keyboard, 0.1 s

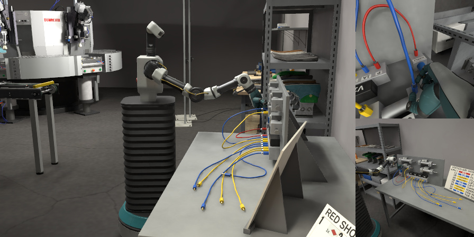R 515 450 2157, 63 42 -65, 13 77 63, 14, tips 18 27 107, 18 67 108, 7 44 71, -10 41 62, -22 40 56. Base. Camera 651, 0 22 97, 100 1 0

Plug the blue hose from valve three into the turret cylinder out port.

> a6 r5 w5 i2 e2 ring 0 0 1
